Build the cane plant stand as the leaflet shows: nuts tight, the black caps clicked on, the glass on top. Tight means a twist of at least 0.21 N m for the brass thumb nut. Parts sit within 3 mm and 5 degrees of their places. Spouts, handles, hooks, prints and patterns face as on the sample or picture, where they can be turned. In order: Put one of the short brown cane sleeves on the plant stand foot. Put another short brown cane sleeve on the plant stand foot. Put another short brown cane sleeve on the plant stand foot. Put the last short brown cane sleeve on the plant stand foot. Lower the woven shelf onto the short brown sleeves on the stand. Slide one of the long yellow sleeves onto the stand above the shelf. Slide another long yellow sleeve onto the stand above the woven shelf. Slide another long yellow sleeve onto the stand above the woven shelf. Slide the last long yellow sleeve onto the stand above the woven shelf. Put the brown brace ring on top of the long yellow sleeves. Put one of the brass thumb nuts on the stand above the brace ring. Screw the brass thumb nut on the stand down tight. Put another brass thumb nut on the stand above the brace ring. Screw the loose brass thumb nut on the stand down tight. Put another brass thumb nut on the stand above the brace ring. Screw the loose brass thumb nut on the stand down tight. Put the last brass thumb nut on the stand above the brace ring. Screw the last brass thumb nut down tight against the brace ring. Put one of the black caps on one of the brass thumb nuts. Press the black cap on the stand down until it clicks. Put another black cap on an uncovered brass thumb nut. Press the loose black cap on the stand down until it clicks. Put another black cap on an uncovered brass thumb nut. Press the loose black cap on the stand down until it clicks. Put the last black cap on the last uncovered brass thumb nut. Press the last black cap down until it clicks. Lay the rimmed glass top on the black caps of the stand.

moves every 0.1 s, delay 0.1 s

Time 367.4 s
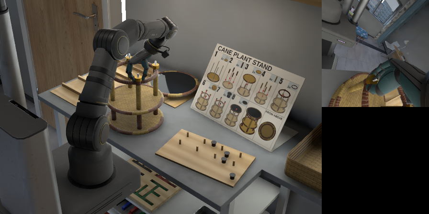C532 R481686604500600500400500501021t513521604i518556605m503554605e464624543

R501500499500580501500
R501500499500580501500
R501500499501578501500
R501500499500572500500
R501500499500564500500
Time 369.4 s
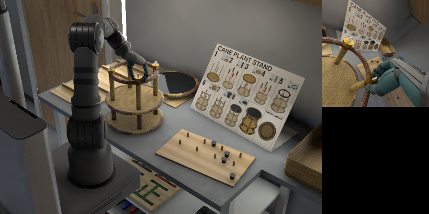C532 R481686603499600501592501462021t512521604i518556605m504555605e449617535

R500500500498555499500
hold
R501500499499514500500
hold
hold
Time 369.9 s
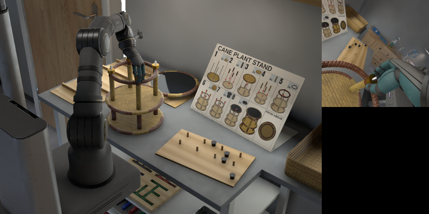C532 R481686603501600500548500412021t514522605i518557605m504554606e451627549

hold
R502499500t501507499i499494499m500498499
R502499500500496500500t500502500i500498500m500499500
R502499500500477500500t500499500i500501500m500501500
R501500500500454500500i500502500m500502500
R501500500500435500500t500498500i500502500m500502500
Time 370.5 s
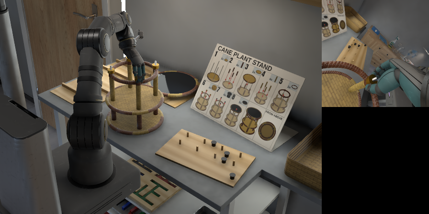C532 R481686603500600500551500414023t514520605i518557606m504555606e451627549

R501500499500425500500t500498500i500503500m500503500
R501499499500421500500t500495500i500505500m500507500
R500499499500420500500t499496500i500503500
R500499500500420500500t499498500
R499500500500421500500m500501499
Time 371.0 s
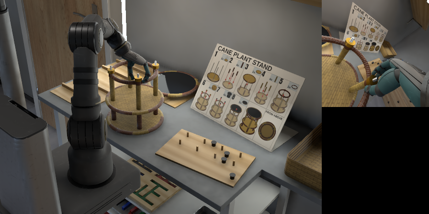C532 R482686604500600500600500497034t514516605i518562606m504563606e449613525

R499501500500425500500
R499501500500430500500
R500500500501437500500
R500500501501443500500
R502500501502448500500m500501501
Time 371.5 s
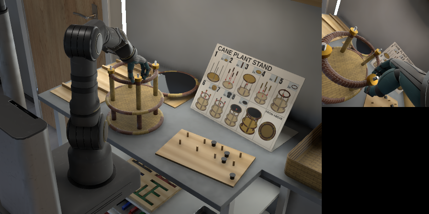C532 R480686603499600499562502579034t513516605i518562606m503562604e451610510

R503500501502451500500
R504500501502451499500
R503498502502449499500
R501498502502446500500
R500497503502438500500
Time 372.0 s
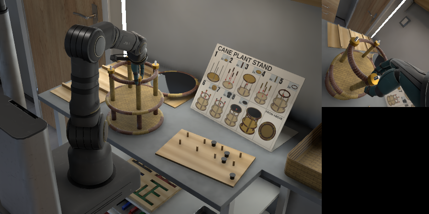C532 R481686603500600498502502600034t513516605i518562606m503563605e453610513

R500497503502430501500
R500498502502424501500
R501499501502421501500
R501500500501420501500
R501500499500419501500e523536558
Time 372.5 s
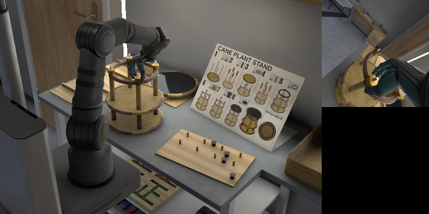C532 R481686604501600500422501563034t513516605i518562606m503563605e459617532

R500500498500419501500
R500500498499423502500
R501501497499443501500
R501500498499466501500
hold
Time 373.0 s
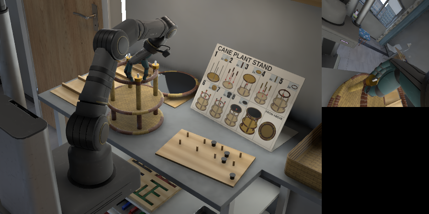C532 R481686604500600500402500478034t514516605i518562606m503563605e465628547

Rt498500500
hold
Rt498501499
Rt499504500i500496500m500497500
Rt500506500i500494500m500495500
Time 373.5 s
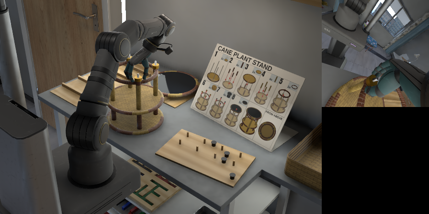C532 R481686603500600500406500466033t512517604i518561606m503562605e466630549

Ri500494500m500495500
Rt500506500i500493500m500495500
Rt500501500i500495500m500495500
Ri500499499m500495500
R501501500m500495500
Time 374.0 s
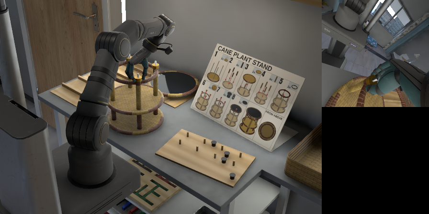C532 R481686603500600500406500466024t512519605i518556606m503555606e465630549

Rt501506499i500494499m500500499
Rt501510498i500491499m500499499
Rt501514497i499489498m500497499
R501501500500504500500i499489497m500496499
R501501500500523500500
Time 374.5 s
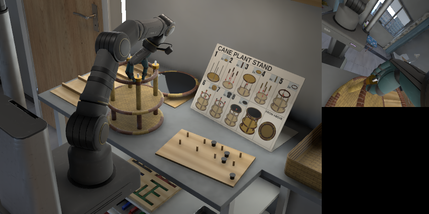C532 R481686603500600500406500466022t513521605i518555606m503555605e466630549

R501501500500545500500
R501501500500565500500e486468463
R501501500500575500500
R501501501500580500500
R502501501501581500500
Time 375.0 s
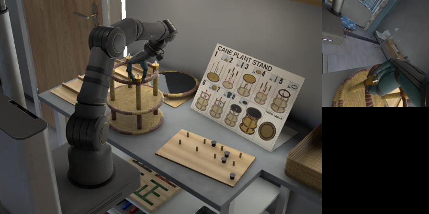C532 R480686603501600500407501537021t511520605i518553606m503554605e461619536

R502501500501581500500
R502501500501580501500
R502501499501573501500t504513497i499491497
R503501499501565500500
R502501499501558500500
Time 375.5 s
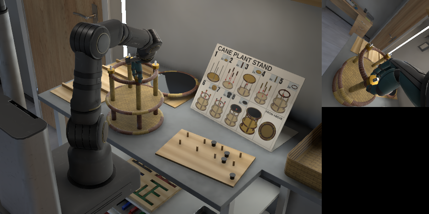C532 R481686604500600499481501598021t511521605i518555606m503555605e453611515

R502500499501553500500
R501500500501549500500
R501500500501547500500
R501501500501548499500
R501501499500553499500
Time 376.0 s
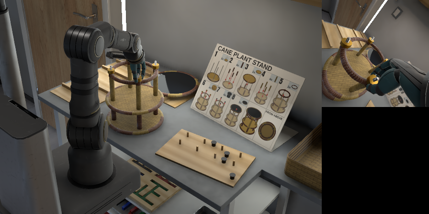C532 R481686604499600500544501590021t512522604i518555606m503556605e451610509

R502501499500558499500
R503501499500566499500
R503501499500573498500
R503501499499578498500
R502501499499580498500e494520563
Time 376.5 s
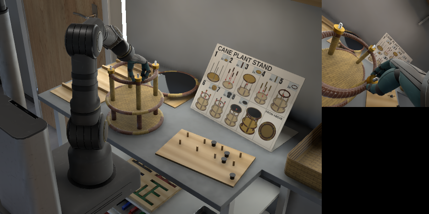C532 R481686604499600500596501528021t512522605i519555606m503555605e450612520

R501501498499581499500
R500501497499581499500
R500502498498581500500
R499502498498578500500
R499501499498560500500
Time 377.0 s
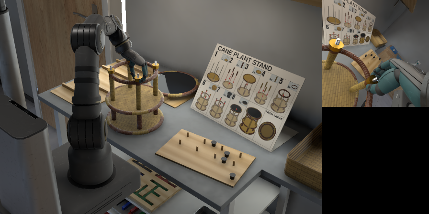C532 R481686604500600501579501439021t513521605i518554606m503555605e449619539

hold
hold
hold
hold
hold
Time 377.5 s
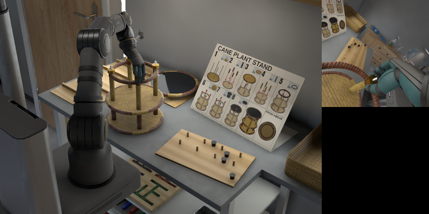C532 R481686603501600500547500412021t513521605i518554606m503555605e451627549

hold
R500500499t501510498i499491498
R500499499499497501500t500504499i499496499m500499499
R500500499500480501500t500499500i500501500m500501500
R500500500500460501500t500499500
R500500499500443500500t500498500i500502500m500502500
R501500499500434500500t500498500i500502500m500503500
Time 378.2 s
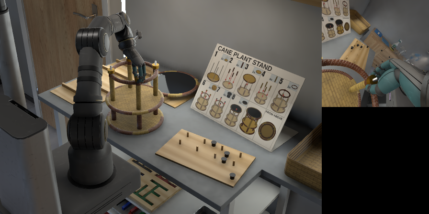C532 R481686603500600500559500419024t514520605i518556606m503556605e450625547

R501500500500430500500t500496500i500504500m500505500
R501499500500429500500i500506499m500506500
R500499500500429499500t499498500i500504499
R500499499500430499500
R499501499500430499500
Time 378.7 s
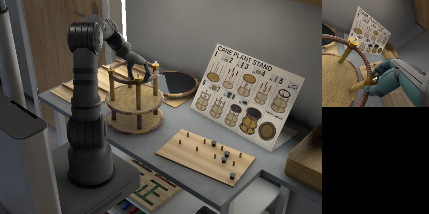C532 R481686604500600500600500503034t515516605i518563605m503562605e449613524

R500501499500433500500t498500500i499500500m501500500
R501501499500450499500t497500500
R501500500501470499500t499500500
hold
hold
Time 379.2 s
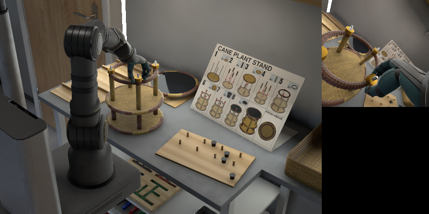C532 R481686603501600500575499566034t512516605i517563605m504562605e450610512

hold
Rm500502501
R502501500500500501500t500503500i500498500m500498501
Rt500506500i500495500m500496500
Rm500495500
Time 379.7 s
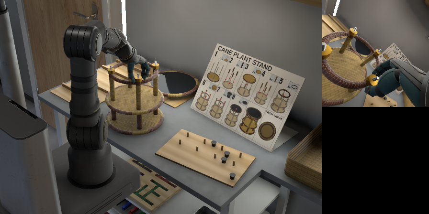C532 R481686603501600501573499568032t512517605i517562605m504561605e450610512

R501501500t500505500i501496500m500495500
Rt501500500i501496500m500496500
Ri500496500m500496500
Ri500501500m500496500
Rm500498501
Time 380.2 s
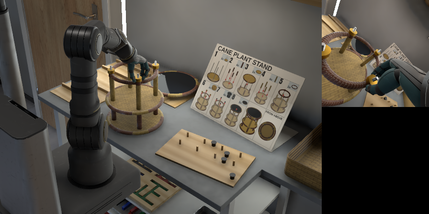C532 R481686604501600501573499568024t513519605i518558605m504555605e450610512

Rt500506499i500497499m500501500
Rt501511498i500493499m500499499
R500501500500503500500t501513497i499492499m500497499
R501501500500518501500
R501501500500536501500m500496499
R501501500499552501500i500492498
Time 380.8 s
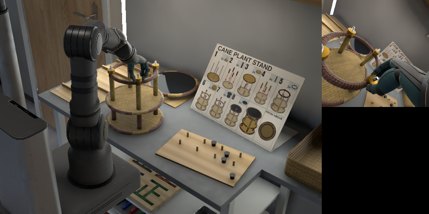C532 R481686603500600500581500558021t512522604i517557606m504555605e450610513

R501501500499560500500
R501501500500564499500
R501501499500562499500
R501501499500547499500
Rt506512497i499494498
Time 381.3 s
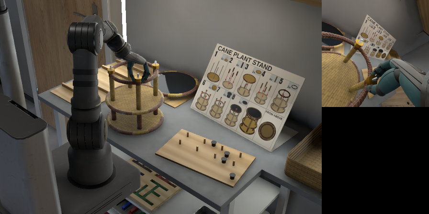C532 R481686604500600500599500487021t509522604i519555605m504555605e449615529

hold
hold
R501501499t508512497
hold
R501501499500505500500t508514497i498492498m500495498
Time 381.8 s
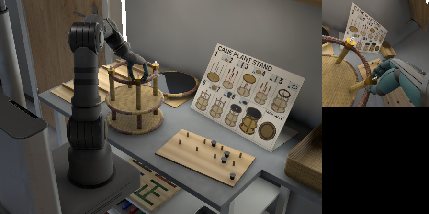C532 R481686603501600500597499477021t510522604i519556605m504555605e449616532

R501501500500524501500t508521493i498487496m500493497
R500501500500546501500t508522493m500493497
R500501500500565501500t509522493i499485496
R500500500499571500500
R500500500499556500500
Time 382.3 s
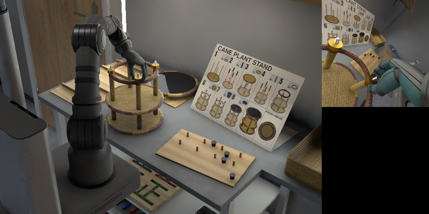C532 R481686604500600500572500431020t511523604i519555605m503555605e450623544

hold
hold
Rt510522492m501491497
hold
hold
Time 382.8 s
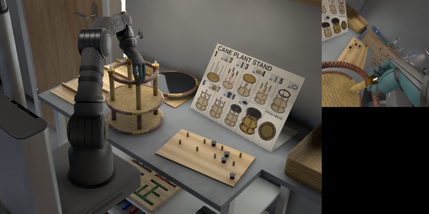C532 R481686604500600500549499413020t510523604i520554605m504556605e451627549

Rt509517495i498490497m500493498
R498498498t503506499i499496499m500497499
R498488498t500499500i500501500m500501500
R499477498t500499500i500501500
R503467498500498500500t500498500i500501500m500502500
R509463497500493500500t500498500i500501500m500503500
R520466493500483500500t501494500i499506500m500506500
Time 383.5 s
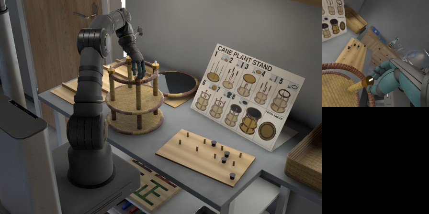C532 R481680603500600499550500413024t510521604i520557606m504558605e451626548

R530473489500473500500t502494500i499507500
R542488484500463500500t502496500i498505499
R551504481500458500500t502498500
R556519479500455500500i499501500
R558529478500454500500t501500500
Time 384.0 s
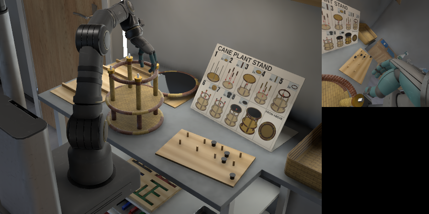C532 R494674599500600500579500438035t512515604i518563605m504563605e453618536

R557536478500453500500
R556541479500453499500
R555544479501452499500
R554545480501453500500
R553547480501453500500
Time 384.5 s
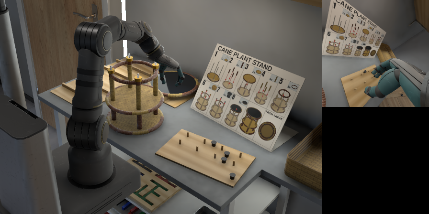C532 R515687591500600499600500494036t512515604i518564606m504563605e456613524

R551547480501453501500
R548546481501456500500
R544543483501459500500
R542541484501463499500
R540539485501465499500e560517483
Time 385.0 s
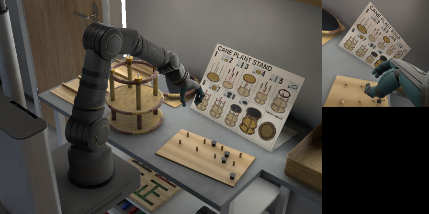C532 R531703585499600499589502546036t512515604i518564606m504563605e463614523

R539538486502466499500e568523471
R539539487502465499500e576534459
R540542487502462500500e581549449
R539542487503462500500e575560447
R534540488503464500500e563564453
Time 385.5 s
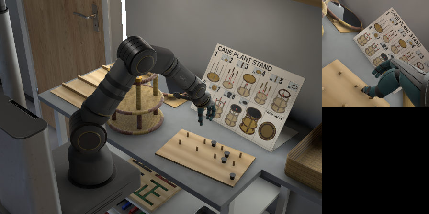C532 R546721579500600498555502584036t512515604i518564606m504563605e494628510

R527534490503471499500
R519526493502478499500
R512518496501486499500
hold
R502505499500496500500
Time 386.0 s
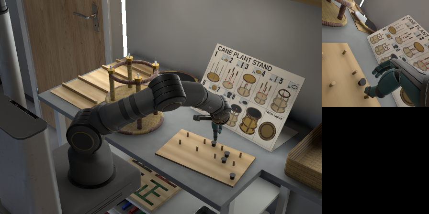C532 R555732576500600500524500597036t512515604i518564606m504563605e506644501

hold
hold
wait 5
R499500501
hold
hold
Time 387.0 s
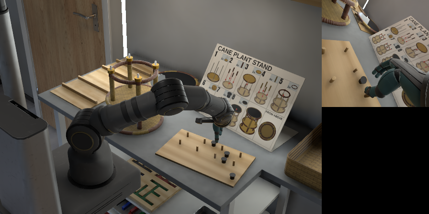C532 R555733576500600500522500598036t512515604i518564606m504563605e507645501

hold
Ri500499500
R496506502t500504500i500497500m500499500
R492512503t501515497i500490498m500495499
R491517504t500504500i500497500m500499500
R492519503t501514497i500490498m500494499
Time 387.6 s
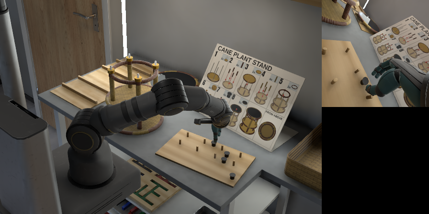C532 R554735577500600500522500598024t513523603i518558605m504561605e507645501

R496518502500501500500t500494502i500503501m499500501
R498517501t500494501
R499512500i500506501
Rt500496500m500501500
hold
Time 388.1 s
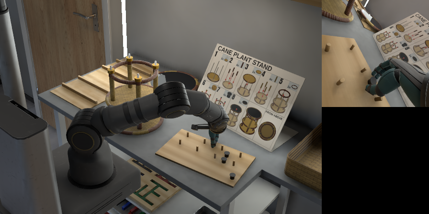C532 R552741577500600500523500597028t513519604i518560605m503560606e508648502

Rt500499500
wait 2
Rt500505500i500495500m500495500
hold
Ri500494500m500495500
Rt500504500i500494500m500495500
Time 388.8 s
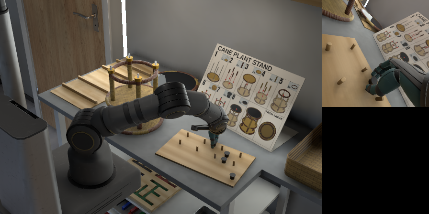C532 R552741577500600500523500597022t513522604i518556605m503556605e509649502

Rt500504500i500494500m500495500
Ri500494500m500494500
Rt500504500i500494500m500494500
Rt500504500i500494500m500494500
Rt500499500i500493499m500500499
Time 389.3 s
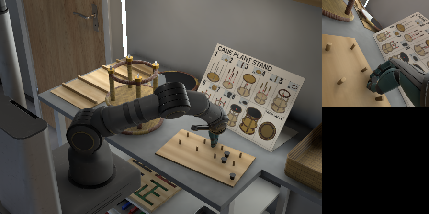C532 R552741577500600500523500597011t513526604i518549606m503550606e509649502

Rt500504499i500497499m500498499
Rt500507498i499497498m500498498
Rt500506498i499499499m500498499
R500495500
R500485500
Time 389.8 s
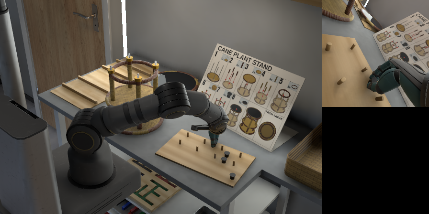C532 R552741577500600500523500597009t513526604i518547605m503549605e509649502

R500474501500499500500
R499465501
R497454503500497500500
R495440505500495500500
R489428509500492500500
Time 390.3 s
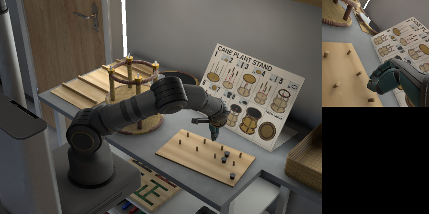C532 R552733578500600500522500598009t513526604i517547606m503549605e506643502

R483421514500491500500
R474421521500490500500
R467423527500490501500t500505499i500497499
R459429533499490501500t500506499
R453434539499491501500
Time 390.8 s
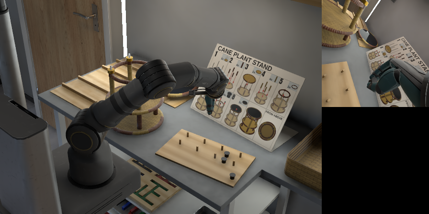C532 R544702584500600501510499600009t513526604i518547606m503549605e494628503

R447442544500491500500
R443449547500490500500
R440456550500490500500
R437462552500490501500
R435468554500490501500
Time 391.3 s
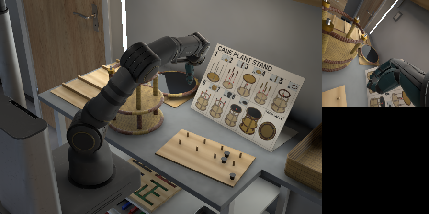C532 R524681601500600500498500600008t513527604i518547606m503549605e486621511

R433473555501490500500
R432479555500490500500
R432484556500491500500
R431489557500491500500
R431494557501491500500
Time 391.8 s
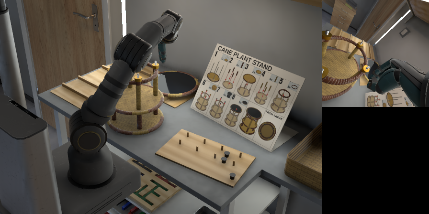C532 R499672622500600499485501599008t513527604i518547606m503549605e481622524

R433501555501491500500
R437508551501491500500
R446513544501492500500
R458514534501493500500
R472511522
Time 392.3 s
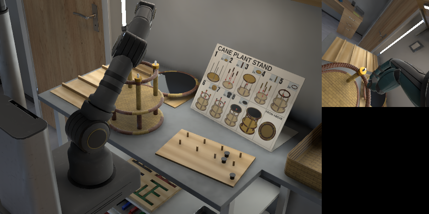C532 R475674642500600500474500596008t513527604i518547606m503549605e477629541

R486507512
R494503505
hold
hold
hold
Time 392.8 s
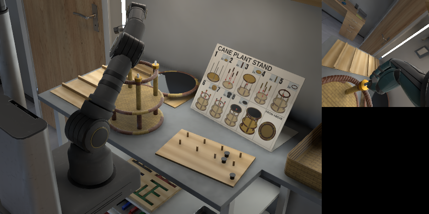C532 R470676646500600500471500596008t513527604i518547606m503549605e476631544

hold
hold
R501499498
R502499498
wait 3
R500500499503500499500
R500502499506500497500
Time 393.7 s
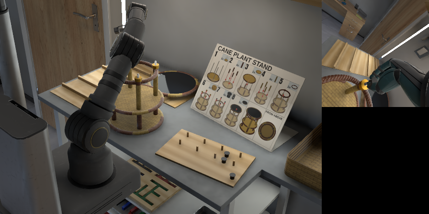C532 R470676646500600500471500596008t513527604i518547606m503549605e476630543

R499504498507500496500
R500505498507500496500e502493489
R500506498e503496493
R500507499503500498500
R500508499
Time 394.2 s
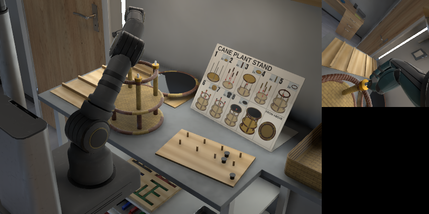C532 R470678646505600508471494595008t513527604i518547606m503549605e477628540

R500509499
hold
hold
hold
hold
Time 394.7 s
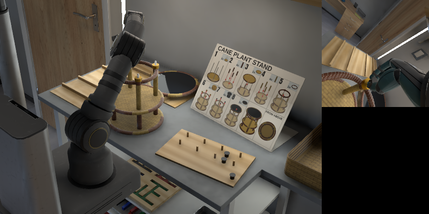C532 R470680646506599509471493595008t513527604i518547606m503549605e477628540

hold
Rt500503499i500498499m500499500
Rt500499500i500499500m500499500
Ri500501500m500501500
Rt500498500i500502500m500502500
Rt500498500i500503500m500503500
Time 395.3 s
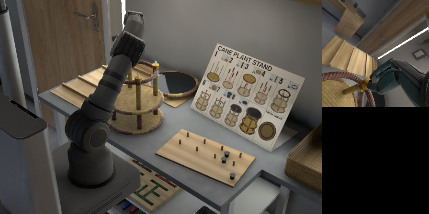C532 R470680646506599509471493595011t513526604i518548606m503550606e477628540

Rt500497500i500503500m500503500
Rt500495500i500508500m500506500
Rt500497500
Rt500499500
hold
